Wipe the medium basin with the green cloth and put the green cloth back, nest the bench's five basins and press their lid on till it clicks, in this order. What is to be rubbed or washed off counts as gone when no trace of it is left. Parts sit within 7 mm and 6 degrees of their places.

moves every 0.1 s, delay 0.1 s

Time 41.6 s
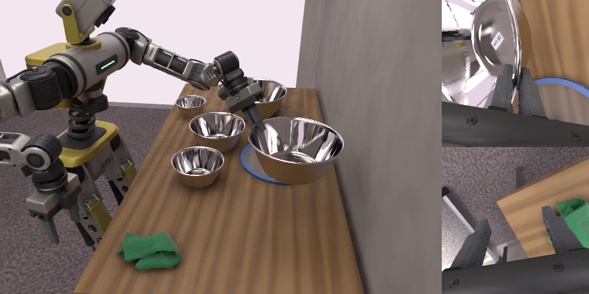C531 R410657413500600500533500594064e339598420 L530633492548578460441562551009e484624573

L499500553500481499500e500506537
L499500554500481500500e502497540
L499501554500481500500e503487544
L498501553500481499500e501485544
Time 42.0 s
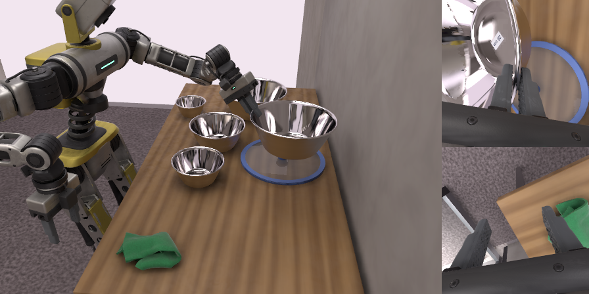C531 R410658413500600500533500594064e339598420 L530633515557578474429562532009e484625589

L498500554500481499500e498485544
L498501554500481500500e496484542
L499501554500481499500e494483538
L498500554500481499500e491484537
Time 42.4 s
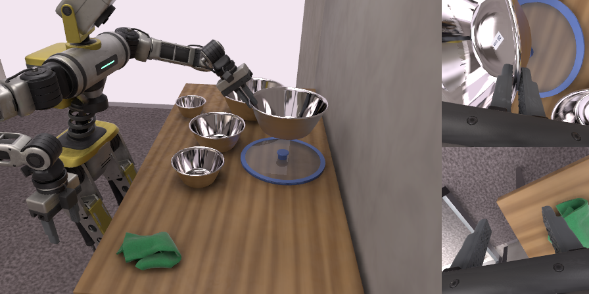C531 R410658413500600500533500594064e339598420 L529634538562578491422562511009e484618607

L497500554500481499500e489486535
L497500554501481499500e487490532
L496500553501481499500e486489530
L496499553500481499500e484486530
